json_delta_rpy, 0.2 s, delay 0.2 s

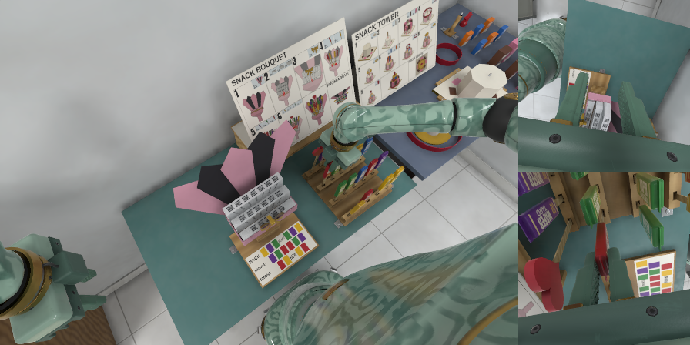R 396 -255 157, 0 9 -100, -100 2 0, 12. L 365 320 473, 0 -1 -100, 100 -1 0, 34. Base. Camera 190 105 905, 38 -21 -90, -58 -82 -5

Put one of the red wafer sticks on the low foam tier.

{"right": {"position": {"x": 14.3, "y": 21.6, "z": 33.0}, "grip": 0.09}}
